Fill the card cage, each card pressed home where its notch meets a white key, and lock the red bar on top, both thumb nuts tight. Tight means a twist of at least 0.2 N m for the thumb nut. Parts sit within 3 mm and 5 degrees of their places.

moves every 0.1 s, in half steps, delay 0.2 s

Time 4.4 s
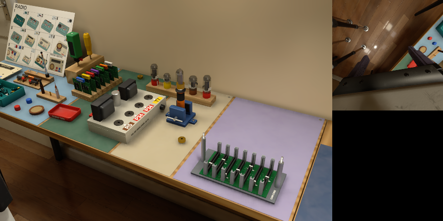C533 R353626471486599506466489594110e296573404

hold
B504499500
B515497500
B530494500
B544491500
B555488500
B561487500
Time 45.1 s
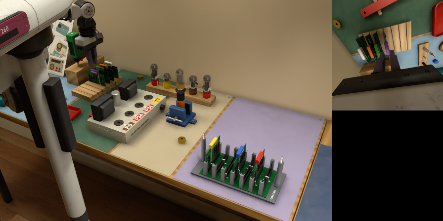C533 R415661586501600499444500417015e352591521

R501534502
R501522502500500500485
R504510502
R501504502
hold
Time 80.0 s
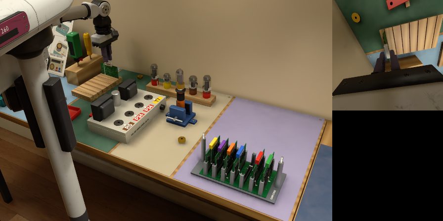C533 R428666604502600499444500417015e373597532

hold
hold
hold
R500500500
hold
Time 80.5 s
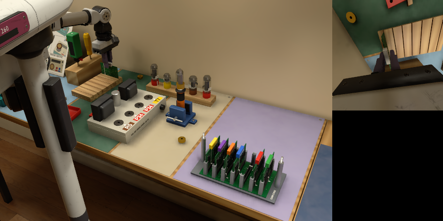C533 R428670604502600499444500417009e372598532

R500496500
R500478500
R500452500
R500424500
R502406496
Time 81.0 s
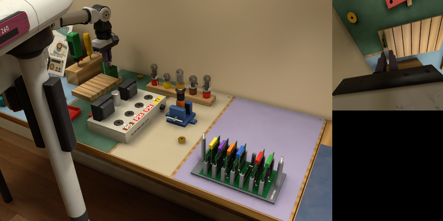C533 R428666604502600499444500417009e372596532

R510394482502502499500
R519394461504506500500
R536418428511510498500
R551448402520514498500
R558472387527518495500
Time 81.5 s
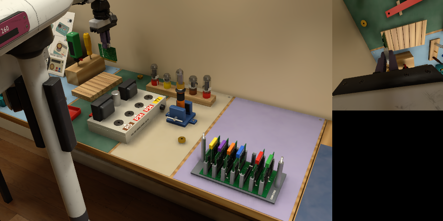C533 R431642596502600503441504419009e368583527

R562480385533520492500e439470455
R564484384533522490500e446500467
R565482382533522490500e457506474
R565482382531526489500
R569480380527528491500e488490488
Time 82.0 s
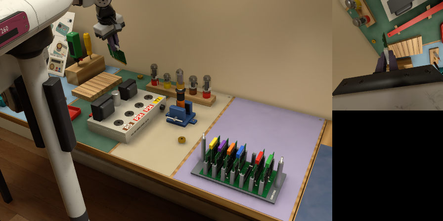C533 R446635567511595530430528435009e354577518

R571484379518532494500e507516512
R573486380510534497500e524518525
R574490382502536499500e541506529
R578490380499538503500
R580492381498540504500
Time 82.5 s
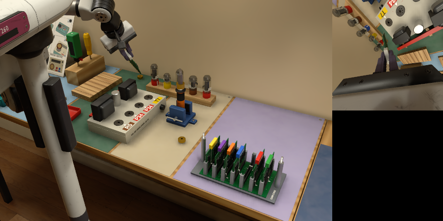C533 R462631537525589538417540461009e357577520

R584494383497542502500
R589496387498542501500e599502542
R592498388500542500500e614522547
R594502391500542500500e623522539
R596502395499540498500e625506524
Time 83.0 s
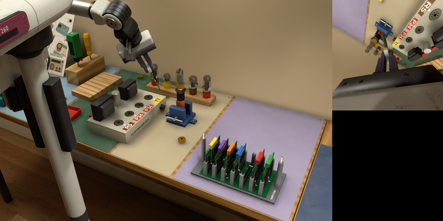C533 R483630507535590527408538492009e380576530

R600502397500538500500e633496512
R600506397499538503500e637494500
R602510401496534509500
R600512406491532517500
R598512407492528526500
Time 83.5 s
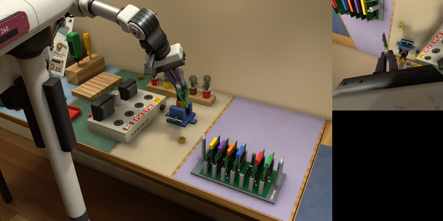C533 R507631481539591513409535523009e415576531

R599512409491526531500
R599512409493522535500
R598514410494520534500
R597516408497518530500
R594522412496516525500
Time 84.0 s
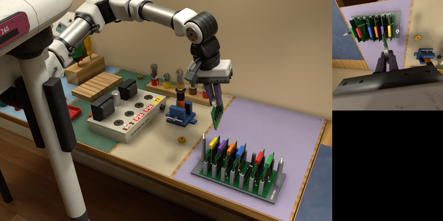C533 R532635458514599501410512541009e454578516

R580540427498514517500
R562556447501510509500
R533566473500506504500
R514562492
R502542503
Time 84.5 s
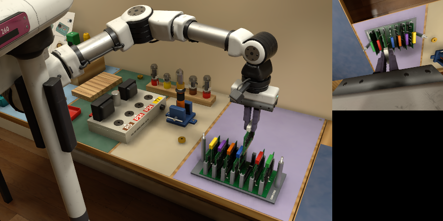C533 R549646441498600499414499551009e477587495

hold
hold
hold
hold
R499516498
R499532498
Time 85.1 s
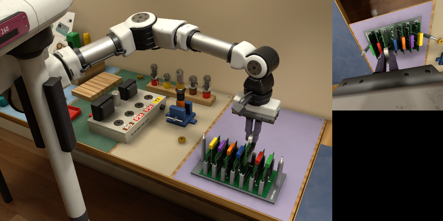C533 R549651441499600499414499551009e477589496

R497538499
R498534501
R498536501
R500542500
R501544497
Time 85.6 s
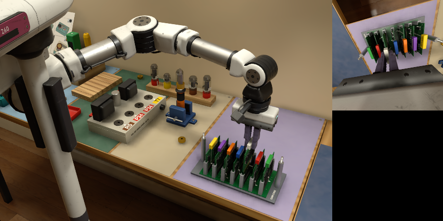C533 R549658441499600499414499550009e477593496

R500540500
R500536500
R500530500
R499526498
R499532498
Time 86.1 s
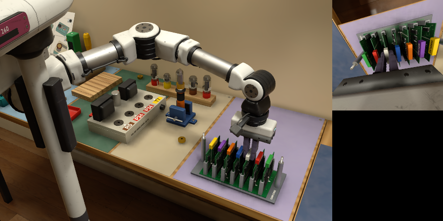C533 R549667441499600498414500550009e478598496

hold
R497530499
R497514499
R499500498
R499496498
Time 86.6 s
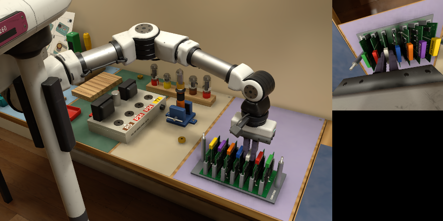C533 R549667441499600498414500550009e478598496

hold
hold
R499496498501500502510
R499496498501500502506
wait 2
R501480502
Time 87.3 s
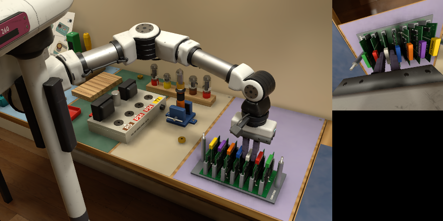C533 R549667441498600499414499551015e478597496

R501444502
R485420518500492496500
R455424550500478488500
R429448581500464477527
R418468597500456465500
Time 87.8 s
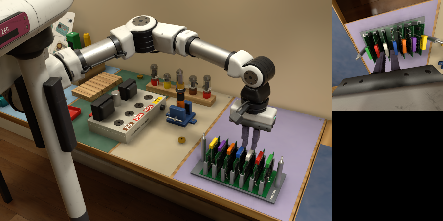C533 R546654445502600499411502545015e473590502

R415482599499452459500
R416488598498448457500e352476592
R417492595495444461500e355488574
R419492592493440465500e361496559
R420492589491436473500
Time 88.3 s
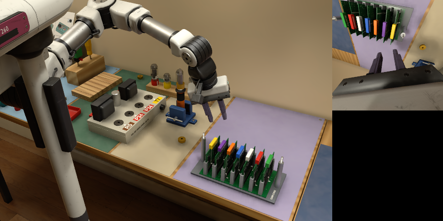C533 R525648470535594506406534504042e438582527

R421494586486434480500
R423496582483432487500
R426498579481432491500
R428498575480432493500
R431500571480432493500
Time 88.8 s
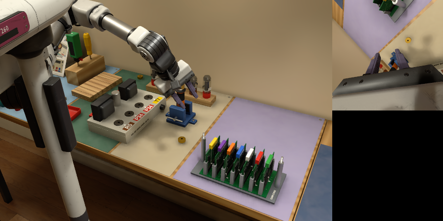C533 R506647491543588518427546449042e409583534

R431500571479432492500
R432502570481432491500
R432500570482432490500
R431502568484432489500
R429502572483432487500
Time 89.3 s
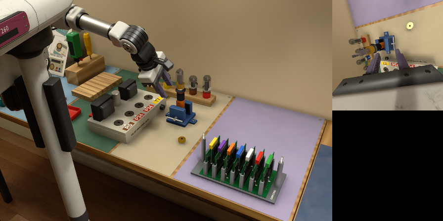C533 R489647509536589526474537411042e387586534

R428504575485432486500
R425504577484432489500
R420506577482432490500
R417506579476434491500
R413508581470436492500
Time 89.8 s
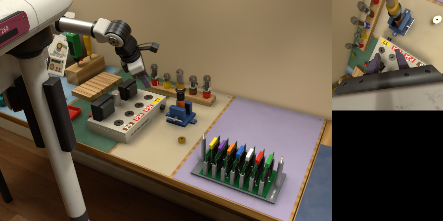C533 R471647528528590532533522408042e365591528

R410508583463440496500
R407510583455446499500
R405512584451452499500
R405514586450456497500
R412522582457462498500
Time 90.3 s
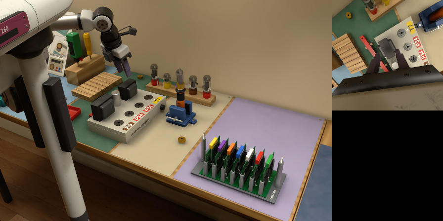C533 R449650549519598511574493434042e350598520

R424536572469466499500e490536494
R450550553482476501500
R482560525492488502500
R502550503498496501500
R505528497
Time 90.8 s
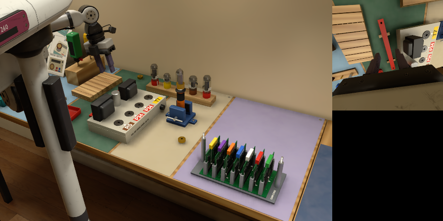C533 R434661565520598490588478458042e347606519

hold
hold
hold
R506530494
R509558488
R512576486
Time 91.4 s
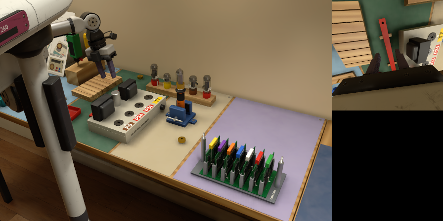C533 R434663565520598491588478458042e347609519

R512570488
R511558491
R509542495
R506530499
R504522500
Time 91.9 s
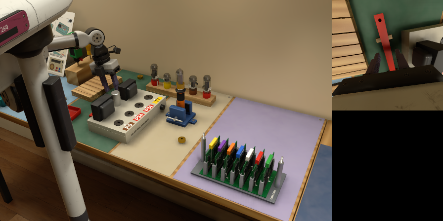C533 R437679562520598491588478458042e348616519

R502512499
hold
hold
hold
hold
R500500500500502500460
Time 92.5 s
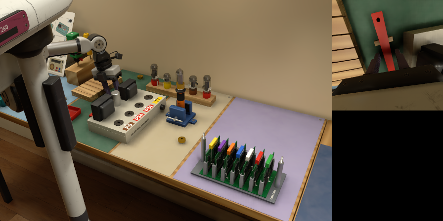C533 R438683562520598491588478458042e349618519

R500500500500502500460
R500500500500500500460
R500500500500500500464
hold
hold
R498486501
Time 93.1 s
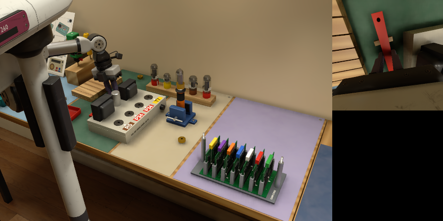C533 R438683562520598491588478458022e349618519

R493462504
R487430505
R479402508
R483384503
R492378491502504499500
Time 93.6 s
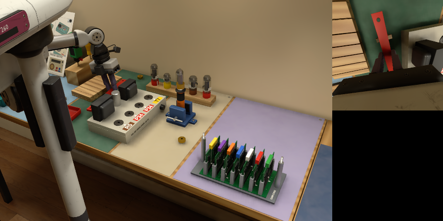C533 R435671563520598491588478457021e347611518

R517392462507510500500e494448494
R548420428515514503500e502456499
R573448403521518504500e511464507
R581462394524522502500
R583470393526526501500
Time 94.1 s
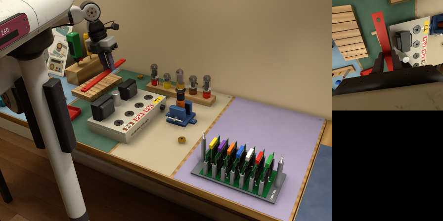C533 R442647550518598499584484448021e347598518

R583472393525530499500
R587472391519536500500
R588474390513540502500
R591476391508544502500
R594482391504548502500
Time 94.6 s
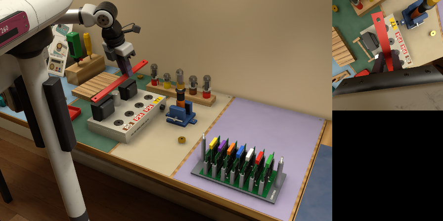C533 R462640523519597513566497425021e361588525

R597484392501552502500
R600488394503554501500
R604492397503554498500
R606498400503554498500e643498513
R608500404503554498500e645504502
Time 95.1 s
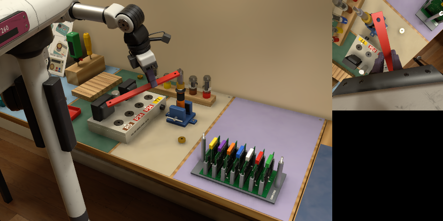C533 R486637496523597507527501404021e393582534

R610504407503552498500e646506491
R612508411501548502500e646508479
R613514412496544509500e647518469
R611518413491542517500
R611518416488538523500
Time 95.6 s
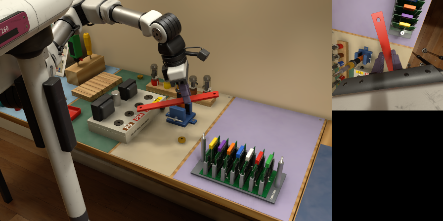C533 R513638472522598498483502401021e430584530

R609518417486534527500
R609520417485530530500
R602526421486526527500
R592530427489520520500
R570538442494514513500
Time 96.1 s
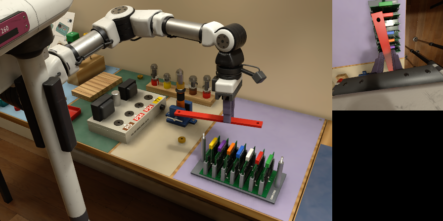C533 R540644450496598483457483411021e467592509

R546546459497510506500
R523544480498506501500
R509524495
hold
hold
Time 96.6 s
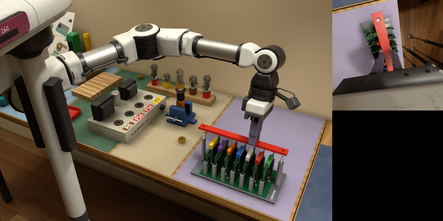C533 R551653440488597480450477416021e478598496

R500500500497500502500
R500502500495498503500
R500506500495498503500
R500510500
R500514500
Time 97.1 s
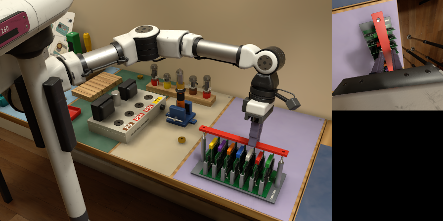C533 R551654440487597478451474416021e478599496

R498516501
R498518501
R500520500
R500520500
R500516500
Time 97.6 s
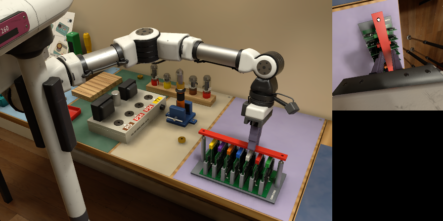C533 R551658440487597477452474416021e478602497

R500510500
R500508500
hold
hold
hold
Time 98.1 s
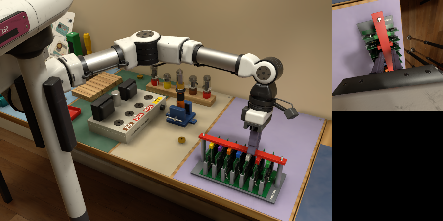C533 R551661440487597477451474417021e478603497

hold
R499500498501500502513
hold
hold
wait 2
R500500500500500500500
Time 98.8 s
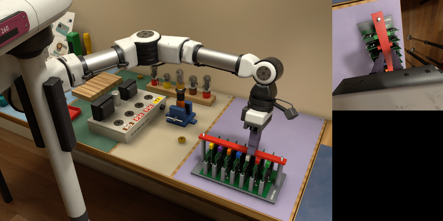C533 R551661440487597478451474417032e478603497

R501496502
R505466509
R507434519501496497506
R491426540511484480500
R469442562521470460500
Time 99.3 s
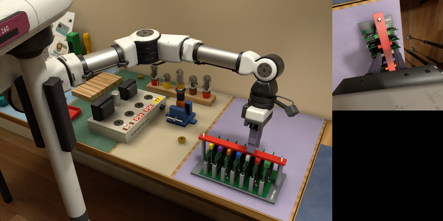C533 R551655441488597478452475416040e478600497

R450464573525458444500e386446614
R441482574520450439500e377452603
R426498571509438455500e380464585
R412506575494424478500e391478567
R404510577483416491500
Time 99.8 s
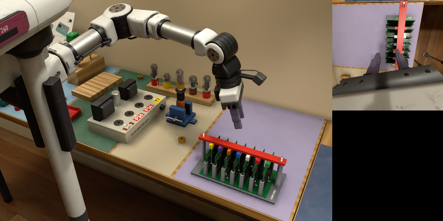C533 R540646459533594498484504401040e452586520

R402512579479414501500
R399518576478420518500
R395526574477428537500
R399544569480440549500
R410562560483452550500
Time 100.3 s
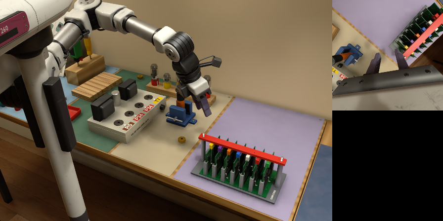C533 R512651480520598505556492418040e429586531

R442582536490472534500
R476592514495490515500
R496586500
R500570500
R500540500
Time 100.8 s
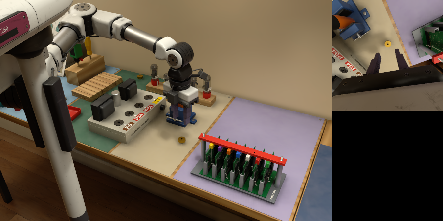C533 R503669487500600500570500429040e426594534

hold
hold
hold
R500500500
R500506500
R502528499
